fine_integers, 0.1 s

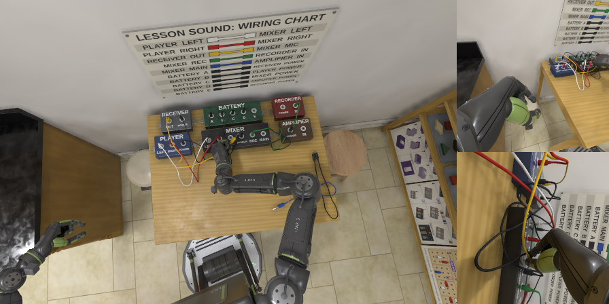R 559 -269 892, 37 -69 -62, 90 44 4, 0, tips 16 37 126, 17 52 126, 6 44 67, -10 41 60, -21 40 54. L 437 344 1033, -12 -60 -79, -98 18 1, 6, tips 15 -31 125, 16 -62 125, 6 -44 75, -10 -40 66, -21 -39 59. Base. Camera 314 -173 1965, 20 -8 -98, -38 -93 0
55928,-26855,89249,12335,19446,-5450,0,1559,3749,12559,1736,5177,12566,644,4383,6684,-960,4054,5980,-2115,4027,5416,43721,34414,103320,16448,-19759,5584,628,1470,-3145,12470,1555,-6182,12513,645,-4365,7467,-964,-4016,6636,-2126,-3862,5921,0,0,0

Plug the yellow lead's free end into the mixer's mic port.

55840,-26379,91426,12342,19450,-5449,0,1581,5092,12156,1854,4269,12255,643,4379,6574,-1012,4136,5811,-2095,4044,5352,43703,34440,103319,16450,-19760,5585,630,1474,-3118,12476,1550,-6196,12491,642,-4362,7473,-966,-4019,6652,-2101,-3863,5920,-2,5,1
